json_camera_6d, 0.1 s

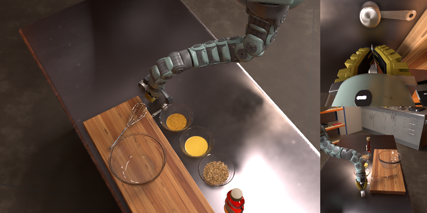R -28 -45 1968, -12 40 91, -66 65 -38, 0. Camera 1635, -6 -55 -83
{"arm": {"position": [-0.028, -0.045, 1.968], "rotation": [0.742, 0.643, -0.186, -0.659, 0.651, -0.377], "gripper": 0.000}}

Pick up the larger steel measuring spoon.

{"arm": {"position": [-0.025, -0.053, 1.936], "rotation": [0.726, 0.653, -0.218, -0.679, 0.628, -0.379], "gripper": 0.000}}
